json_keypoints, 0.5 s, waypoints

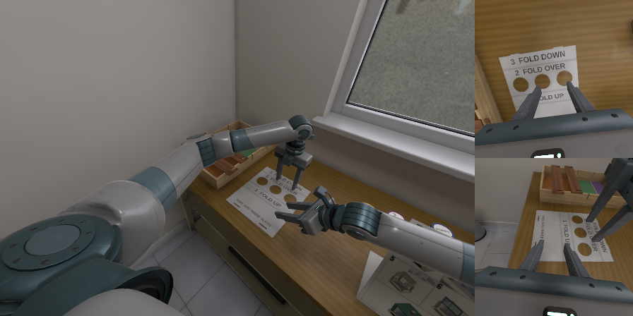R 540 130 92, 21 71 -67, 96 -28 0, 52. L 680 182 87, 0 0 -100, -16 -99 0, 67. Base. Camera 127 49 654, 63 44 -64, 57 -82 0
{"right": {"points": [515.1, 44.4, 172.8, 505.4, 139.9, 92.2, 574.7, 119.7, 92.3]}, "left": {"points": [679.7, 181.3, 207.1, 672.7, 138.8, 86.9, 687.0, 224.5, 87.2]}, "base": [0.0, 0.0, 0.000]}

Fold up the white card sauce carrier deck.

{"right": {"points": [514.0, 44.6, 94.1, 504.3, 140.1, 13.6, 573.6, 119.9, 13.6]}, "left": {"points": [679.9, 182.7, 134.3, 672.9, 140.3, 14.2, 687.2, 225.9, 14.4]}, "base": [-0.1, 0.0, 0.000]}
